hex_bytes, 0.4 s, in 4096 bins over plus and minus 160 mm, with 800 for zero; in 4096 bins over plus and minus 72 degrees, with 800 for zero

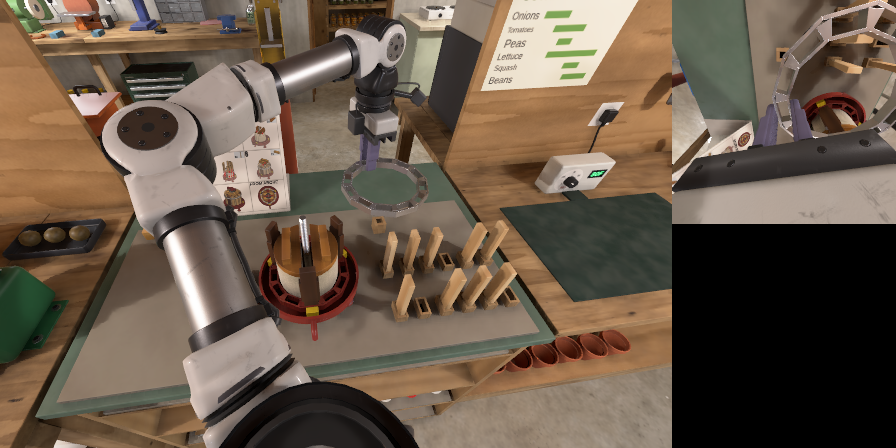R 69 344 523, 0 100 1, 38 1 -92, 19. Base. Camera 1469, 0 72 70, 100 0 0

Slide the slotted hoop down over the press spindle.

32893B67E807804956EB6800800800
